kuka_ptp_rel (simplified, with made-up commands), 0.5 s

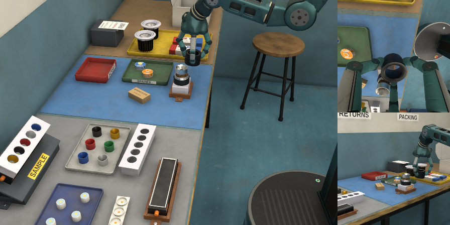R joints 19 17 85 -10 -64 -161, 516 -160 95, 1 4 -100, -82 58 1, 49, tips 0 -33 151, 28 16 151, -29 17 152. Torso joints 788. Base. Camera 574 1070 736, 2 -81 -59, -100 -2 0

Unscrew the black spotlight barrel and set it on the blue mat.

PTP_REL {A1 2.46, A2 4.30, A3 -18.43, A4 1.18, A5 9.39, A6 -1.85}
GRIP(34.3)
SET_thumb({thumb_x 0.0, thumb_y -5.5, thumb_z 3.4})
SET_index({index_x 7.7, index_y 3.2, index_z 7.5})
SET_middle({middle_x -7.0, middle_y 5.0, middle_z 6.0})
